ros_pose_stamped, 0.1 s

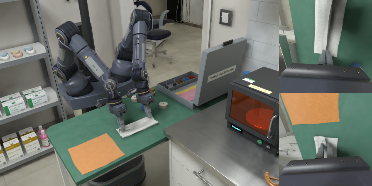R 511 -96 32, 33 0 -94, -94 0 -33, 8. L 512 70 33, 33 0 -94, -94 0 -33, 2. Base. Camera 1481 -551 804, -75 45 -48, 54 84 -6
right_pose: {position: {x: 0.5114, y: -0.0956, z: 0.0323}, orientation: {x: -0.697, y: 0.697, z: -0.118, w: 0.118}}
right_gripper: {position: 0.0082}
left_pose: {position: {x: 0.5122, y: 0.0700, z: 0.0328}, orientation: {x: -0.697, y: 0.698, z: -0.117, w: 0.118}}
left_gripper: {position: 0.0021}
base: {forward: 0.0000, left: 0.0000, turn_left: 0.000}

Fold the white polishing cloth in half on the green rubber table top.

right_pose: {position: {x: 0.5099, y: -0.0960, z: 0.0290}, orientation: {x: -0.697, y: 0.697, z: -0.117, w: 0.119}}
right_gripper: {position: 0.0072}
left_pose: {position: {x: 0.5108, y: 0.0705, z: 0.0295}, orientation: {x: -0.697, y: 0.697, z: -0.120, w: 0.119}}
left_gripper: {position: 0.0000}
